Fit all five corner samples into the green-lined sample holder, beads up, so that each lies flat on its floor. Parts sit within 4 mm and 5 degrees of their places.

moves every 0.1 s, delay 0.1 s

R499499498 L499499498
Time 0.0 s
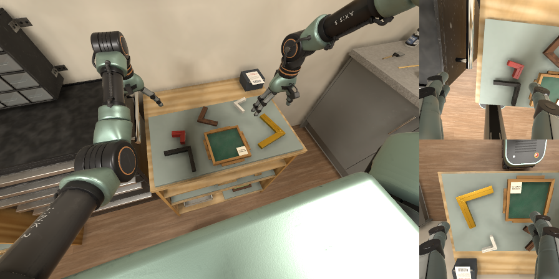C557 R563617369500600500405500469126t500425646i512574647m488574647e586501317 L435617368500600500595500531126t500575645i512426647m488426647e445585293

B501505503
B503517511
B505534521
R494497498 B507548529
L490501497 B508554533
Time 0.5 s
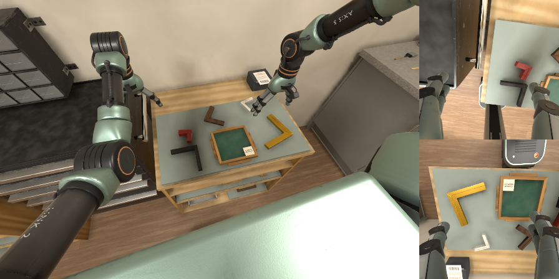C557 R561617369499600500405499469126t500425646i512574647m488574647e585501316 L433616367499600500595501531126t500575645i512426647m488426647e444585293

R493496497 B508552532
B506544528
B504528518
hold
hold
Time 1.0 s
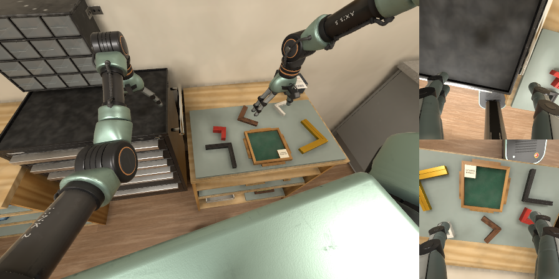C557 R565616369501600500405501469126t500425646i512574647m488574647e591501317 L437617368501600500595499531126t500575645i512426647m488426647e450585293

hold
hold
hold
hold
hold
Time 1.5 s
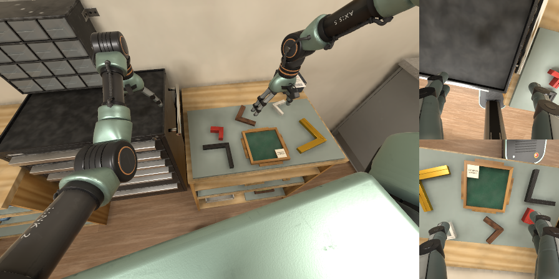C557 R563617369500600500405500469126t500425646i512574647m488574647e586501317 L435617368500600500595500531126t500575645i512426647m488426647e444584293

hold
hold
hold
hold
R498495498 L498496498
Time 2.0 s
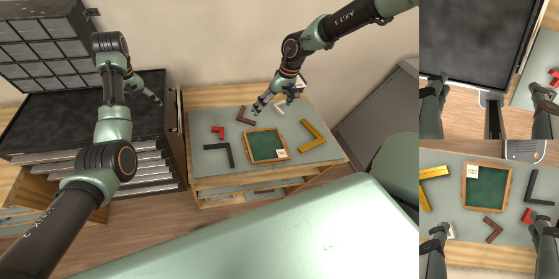C557 R563617369500600500405500469126t500425646i512574647m488574647e586501317 L435617368500600500595500531126t500575645i512426647m488426647e445585293

R498490498e497492502 L498490498e499489501
R499486498e497487503 L499486498e499484501
R500487498e497488503 L500488498e499485501
hold
hold
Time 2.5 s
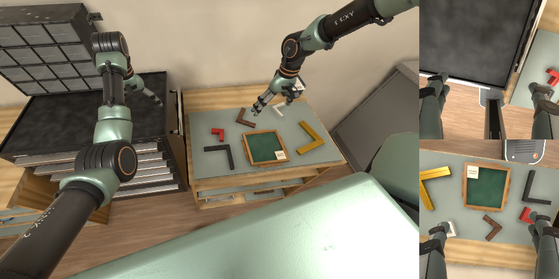C557 R563617369500600500405500469126t500425646i512574647m488574647e586502317 L435617368500600500595500531126t500575645i512426647m488426647e445585293

hold
hold
hold
hold
R500500498500500501500
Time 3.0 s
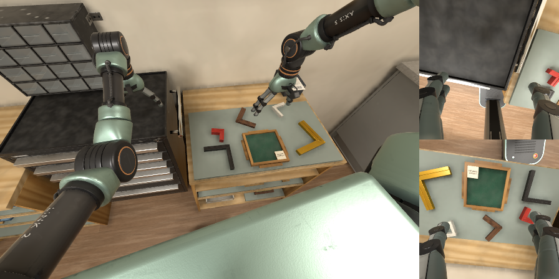C557 R563617369500600500405500469126t500425646i512574647m488574647e586501317 L435617368500600500595500531126t500575645i512426647m488426647e445585293

R498501498501500503500
R497503497501501505500
R495504497501501506500
R494505496502501509500
R492506496503501511500
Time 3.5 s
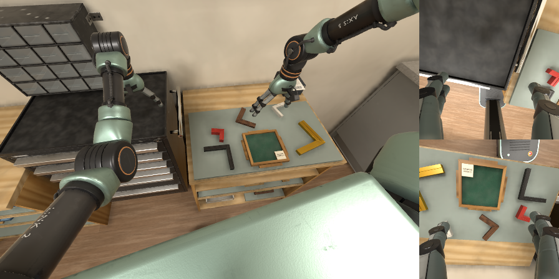C557 R562618369493600501405493470126t500425646i512574647m488574647e589503317 L435617368500600500595500531126t500575645i512426647m488426647e445585293

R491507496504502513500
R491507497504502514500
R489507497505503516500
R488506498506504517500
R488505499507506517500
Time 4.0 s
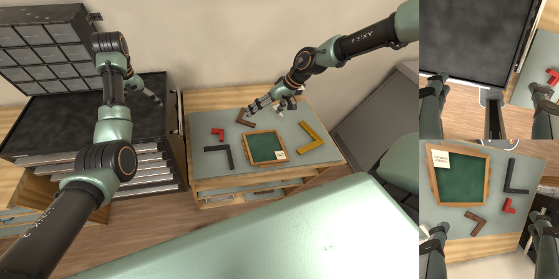C557 R556623368468594509408472472126t500425646i512574647m488574647e601510314 L435617368500600500595500531126t500575645i512426647m488426647e445585293

R489504500508507518500
R490503500509508518500
R491501501510509517500
R493500502510511516500
R495499502511512515500
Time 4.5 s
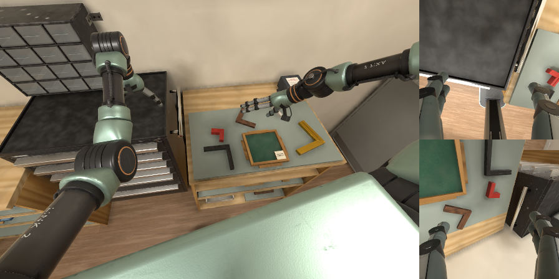C557 R550625370444578528417448478126t500425646i512574647m488574647e616523307 L435617368500600500595500531126t500575645i512426647m488426647e445585293

R497499502510514515500
R500499502509515513500
R503500502509516512500
R504501500508516510500
R506502499506517509500e513542472
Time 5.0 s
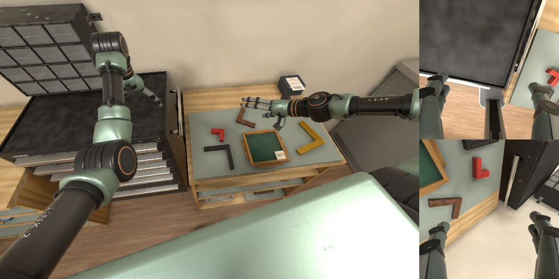C557 R550625374439557555427432489126t500425646i512574647m488574647e628543295 L435617368500600500595500531126t500575645i512426647m488426647e445585293

R507504497504517508500
R508506496503517507500
R508506494502516505500e503539473
R507507493501515505500e500539473
R506508491499514504500
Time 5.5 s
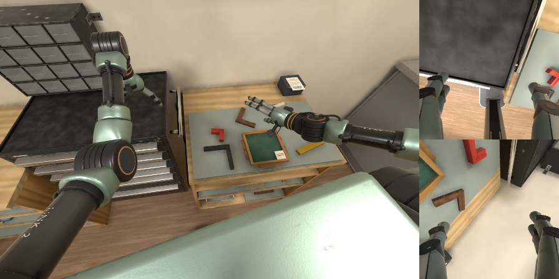C557 R554628373451547574435424505126t500425646i512574647m488574647e633563281 L435617368500600500595500531126t500575645i512426647m488426647e445585293

R505510490498513503500
R504509490497511502500
R503509489497510502500
R502508489497509502500
R502508490497508502500
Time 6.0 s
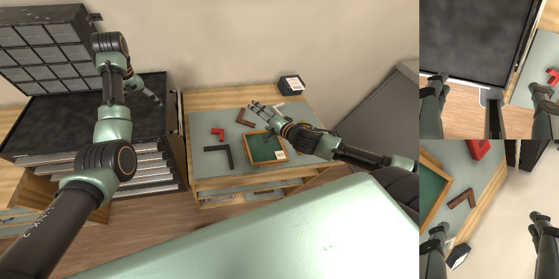C557 R556634369465548581442422521126t500425646i512574647m488574647e631579270 L435617368500600500595500531126t500575645i512426647m488426647e445584293

R500506491497506501500
R500505492497504501500
R500503493498503501500
R500502495498502501500
R499500497499501500500
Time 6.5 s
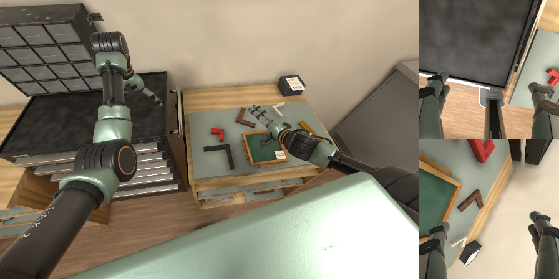C557 R557637366471551581446421530126t500425646i512574647m488574647e628587264 L435617368500600500595500531126t500575645i512426647m488426647e445584293

R499499498
hold
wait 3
R500497497
hold
hold
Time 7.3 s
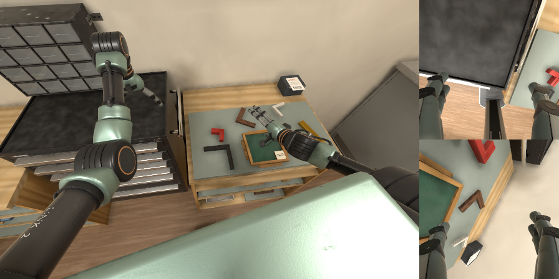C557 R557637366472551581446422531126t500425646i512574647m488574647e627587263 L435617368500600500595500531126t500575645i512426647m488426647e445584293

hold
R499499499499501500500t500506500i500494500m500494500
R499500501498503501500t500512500i500488500m500488500
R498502504496505501500t500511500i500489500m500489500
R499505506494507502500t500509499i500490499m500490499
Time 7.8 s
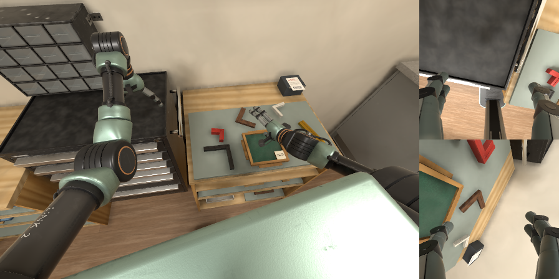C557 R556637366473552581447422533119t500431646i512567647m488567647e626589263 L435617368500600500595500531126t500575645i512426647m488426647e445584293

R497507509491510502500t500507500i500489500m500489500
R497509511489512503500t500506500i500489500m500489500
R495509512488512503500t500506500i500488500m500488500
R496510512488513503500t500507500i500489500m500489500
R496510512488513503500t500507500i500489500m500489500
